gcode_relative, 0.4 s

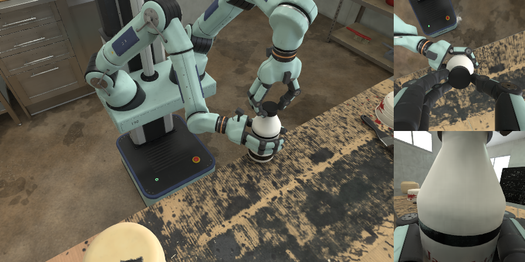R 692 151 121, 76 65 0, 65 -76 0, 32, tips 0 -32 174, 15 22 175, -15 23 175. L 654 117 246, 0 0 -100, 29 96 0, 40, tips 0 34 176, 15 -30 178, -15 -26 178. Camera 1073 -386 835, -57 34 -75, 52 85 -2

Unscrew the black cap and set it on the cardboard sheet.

T1 G91 G1 X0.0 Y0.0 Z0.0 A0.0 B0.0 C0.0 S17.1
T2 G91 G1 X0.5 Y1.5 Z0.4 A-0.1 B-0.1 C19.8 S25.4
